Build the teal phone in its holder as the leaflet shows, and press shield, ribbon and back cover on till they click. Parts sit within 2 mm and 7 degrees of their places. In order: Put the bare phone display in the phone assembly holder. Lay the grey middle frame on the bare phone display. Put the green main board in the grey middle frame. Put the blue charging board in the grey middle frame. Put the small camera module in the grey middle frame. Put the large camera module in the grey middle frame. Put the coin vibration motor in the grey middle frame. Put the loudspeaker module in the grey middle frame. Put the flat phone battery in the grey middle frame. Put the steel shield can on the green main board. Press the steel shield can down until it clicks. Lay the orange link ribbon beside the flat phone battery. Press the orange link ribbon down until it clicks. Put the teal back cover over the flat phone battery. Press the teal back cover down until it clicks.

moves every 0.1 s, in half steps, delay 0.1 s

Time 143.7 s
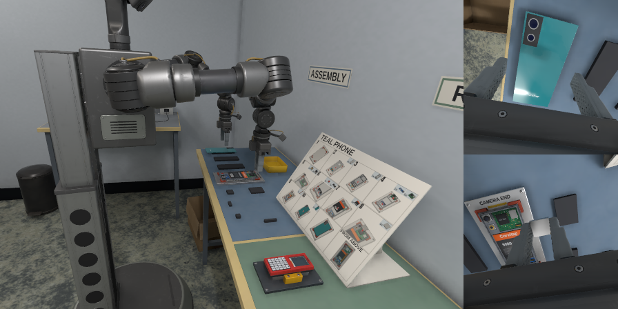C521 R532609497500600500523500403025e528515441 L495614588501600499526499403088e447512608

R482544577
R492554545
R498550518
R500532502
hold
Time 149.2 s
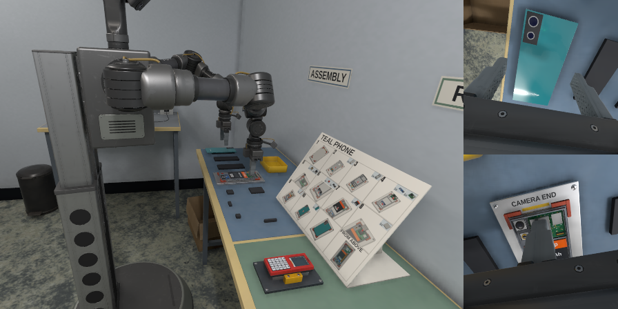C521 R529623508500600500523500403000e522526454 L495614588500600499526499403088e447512608

R500476500
hold
hold
hold
hold
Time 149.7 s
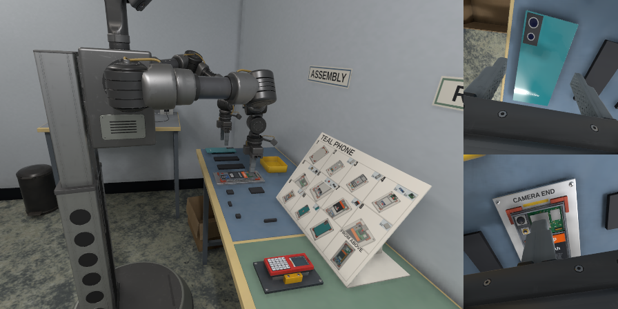C521 R529620508500600500523500403000e523524453 L495614588500600499526499403088e447512607

hold
R500472500500500500540
R502442500502500500540
R516414500501498496540
R534408500503496490540e500428488
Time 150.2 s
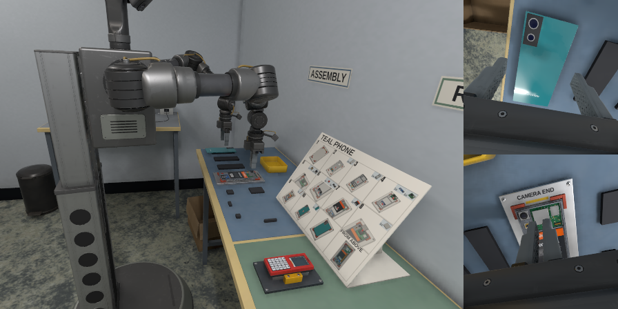C521 R530610508501600501523500403022e524517451 L495614588500600499526499403088e447512607

R575428500504492481540e499442490
R609462502505490477540e499468492
R626486504508490473540
R630494505510490470540
R630498505510488470530
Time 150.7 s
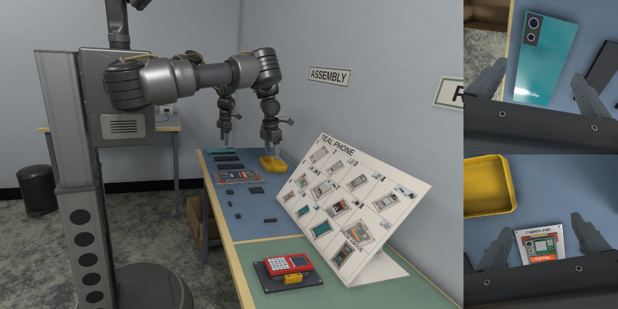C521 R556599509521598507531500405094e524509449 L495614588500600499526499403088e447512607

R630500505510488470500 L500500500
R622516504510490472500
R612538505511492474500
R575564504508494481500
R538580501505496489500
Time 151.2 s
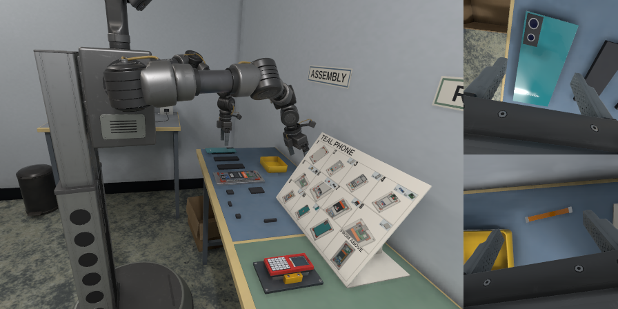C521 R584606510540590517539500408110e524520450 L496614588500600499526500403088e447512607

R510574501
R502558500
R500530502
R498512500500500498500
hold
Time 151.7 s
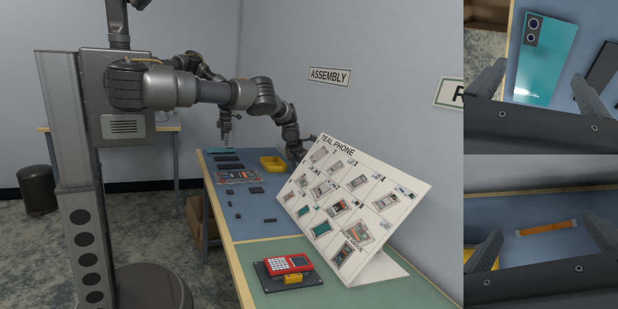C521 R586618510542589518540500408110e523530452 L496614588500600499526499403088e447512607

hold
R500500500
hold
hold
R500518498
R500536498
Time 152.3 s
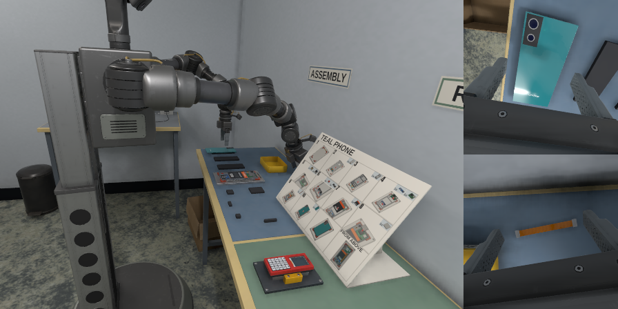C521 R586619510542589518540500408110e523531452 L495614588500600499526499403088e447512607

R501542496
R501532496
R502518498
R500506500
hold
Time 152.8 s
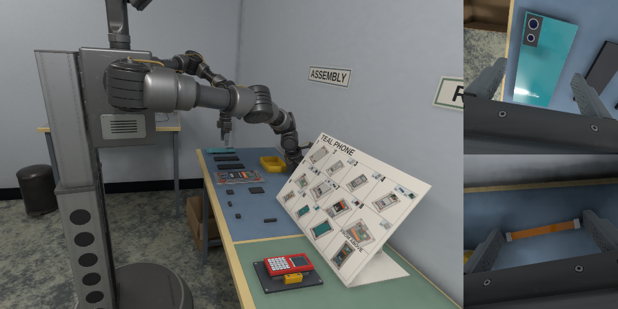C521 R586626509542589518540500408110e521536454 L496614588500600499526499403088e447512607

hold
hold
R500500500500502500490
hold
R500500500500500500500
R500498500
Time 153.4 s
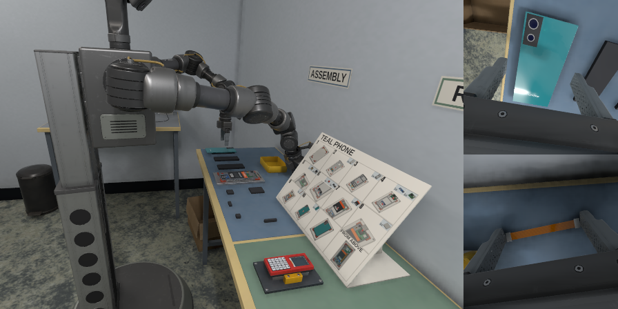C521 R586626509542589518539500408102e521537454 L495614588500600499526499403088e447512607

hold
R500500500500500500497
hold
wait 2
R500476498
R500448498
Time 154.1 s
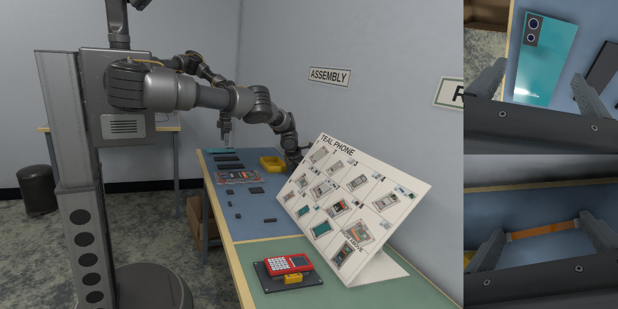C521 R586626509542589518539500408102e522535453 L496614588500600499526499403088e447512607

R500418500500496500500
R494404499500488500500
R469398498500472500500
R438410492500456500500
R404442488500442502500
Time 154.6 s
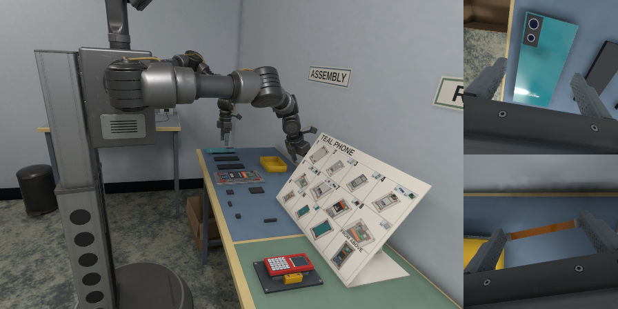C521 R582604509540589523551499414102e528515441 L496614588500600499526499403088e447512607

R381476485500434502500
R369496485500428502500
R371502485500426502500
R369504483500426502500
R369502483500426502500
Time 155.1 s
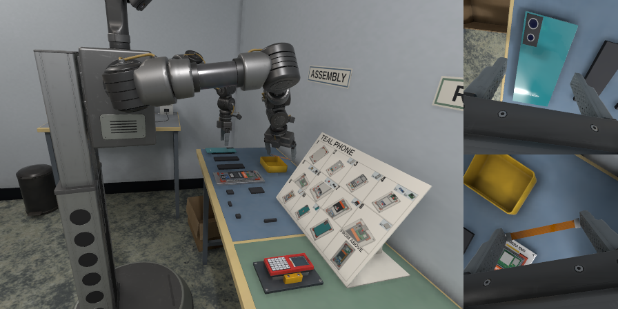C521 R552599505520589541590499457102e531506422 L496614588500600499526499403088e447512607

R366502481500428502500
R368506479500432502500
R376528478498440502500e501506496
R395550482498450502500e503522510
R432572489500470502500
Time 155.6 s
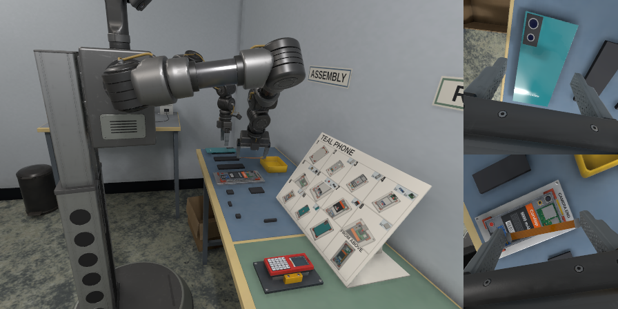C521 R520602500494589545599500514102e532506418 L495614588500600499526499403088e447512607

R469582496500486500500e509574507
R492574499e506578503
R500554498e504560497
R500528498e501532496
R500510500e500510500
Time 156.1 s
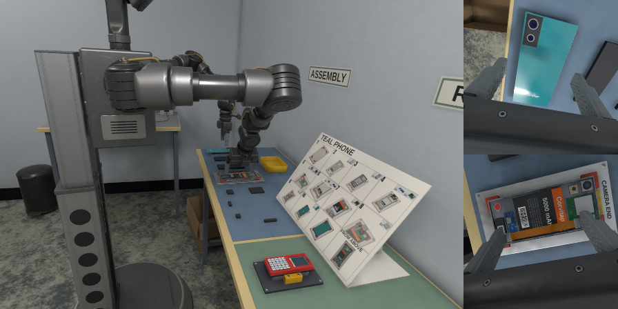C521 R514619499490589544597500524102e533521419 L496614588500600499526500403088e447512607

hold
hold
hold
R500508500
R500514500
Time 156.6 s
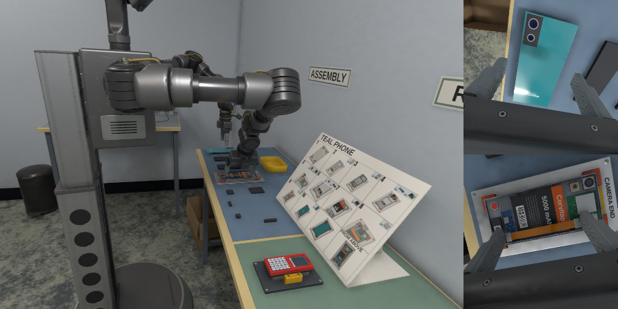C521 R514620500490589544597500523102e533522419 L496614588500600499526499403088e447512607

R500512500
hold
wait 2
R500500500500502500508
hold
hold
